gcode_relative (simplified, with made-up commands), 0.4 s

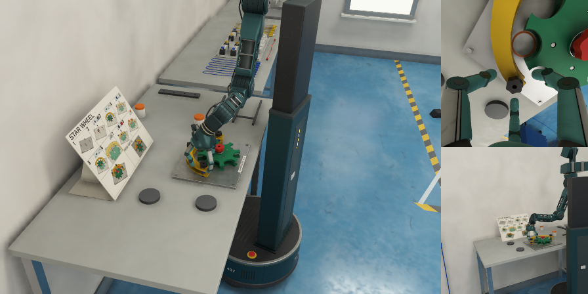R 62 431 72, 0 0 -100, -89 -46 0, 70, tips 0 -44 152, 38 22 152, -37 21 153. Base. Camera -635 1573 1053, 40 -73 -56, -87 -49 2

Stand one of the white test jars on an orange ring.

G91 G1 X0.9 Y-0.4 Z3.5 A0.0 B0.0 C0.0 S77.3
